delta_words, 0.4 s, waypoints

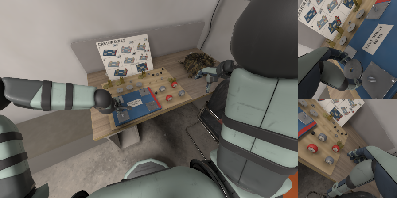R 263 343 361, 0 100 0, -22 0 97, 81, tips 13 -10 103, 18 89 104, 3 90 105, -11 90 102. L -179 505 321, 0 100 1, 24 1 -97, 44, tips 13 -11 105, 20 -68 105, 5 -67 105, -9 -36 47. Base. Camera 594, 0 79 61, 100 0 0

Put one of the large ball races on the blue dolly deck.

R right 0 L right 17 down 7 near 23 tipaway 0 close 15t501478496i499511499m500512497r500500501
